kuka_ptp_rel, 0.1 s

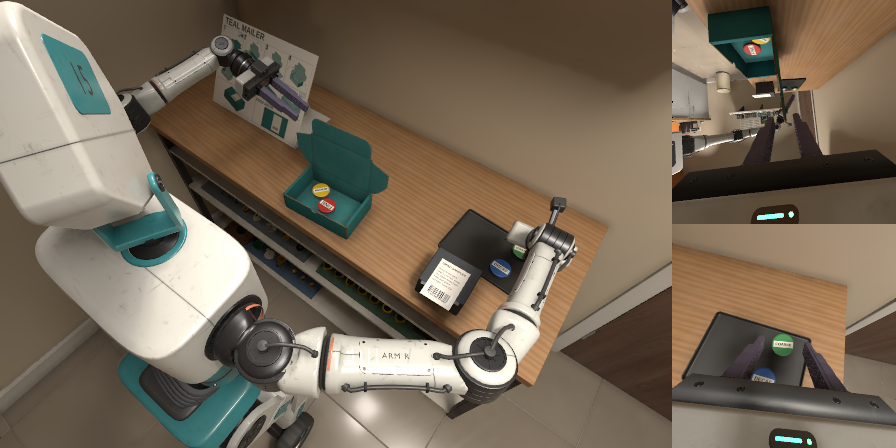R joints 92 61 -100 61 97 -48 -4, 663 -518 883, 57 2 -82, 4 -100 0, 72. L joints 81 45 -70 62 145 -77 107, 580 145 1050, 3 -94 -35, 100 5 -4, 34. Torso joints 303. Base. Camera -5 -419 1701, 44 34 -83, 59 -81 -2

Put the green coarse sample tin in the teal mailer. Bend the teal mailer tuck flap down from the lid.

R: PTP_REL {A1 -3.15, A2 -2.80, A3 0.96, A4 -4.87, A5 1.94, A6 1.73, A7 -2.85}
L: PTP_REL {A1 -0.84, A2 -1.32, A3 -0.08, A4 1.09, A5 -0.74, A6 2.30, A7 0.49}
